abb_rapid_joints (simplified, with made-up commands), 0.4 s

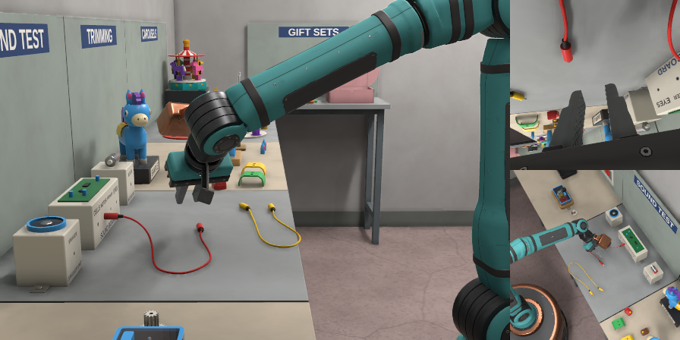R joints -7 -2 117 -49 62 99, 658 -79 78, 25 -65 -72, 93 36 0, 24. Camera 595 1061 389, -6 -97 -22, -100 6 0
MoveAbsJ [-6.8,-1.6,117.0,-49.3,62.3,99.3], v10, fine, tool0;
g_MoveTo 23.5;

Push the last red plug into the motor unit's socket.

MoveAbsJ [-7.7,0.9,118.0,-47.8,69.8,111.0], v100, fine, tool0;
